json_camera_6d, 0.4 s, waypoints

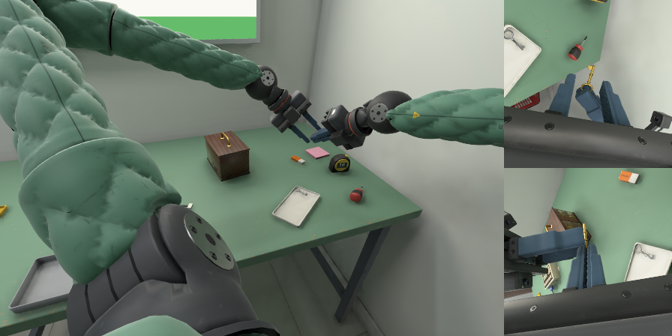R 186 -88 648, -49 13 86, 74 59 33, 2. L 177 -102 661, 74 59 33, 68 -65 -35, 35. Camera 494, 0 -84 -55
{"right": {"position": [0.186, -0.088, 0.648], "rotation": [0.462, -0.797, 0.389, 0.737, 0.589, 0.332], "gripper": 0.002}, "left": {"position": [0.177, -0.102, 0.661], "rotation": [-0.007, -0.475, 0.880, 0.676, -0.651, -0.346], "gripper": 0.035}}

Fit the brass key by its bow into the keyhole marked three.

{"right": {"position": [0.186, -0.088, 0.647], "rotation": [0.462, -0.797, 0.389, 0.737, 0.588, 0.332], "gripper": 0.000}, "left": {"position": [0.145, -0.121, 0.658], "rotation": [-0.027, -0.466, 0.884, 0.694, -0.645, -0.319], "gripper": 0.035}}
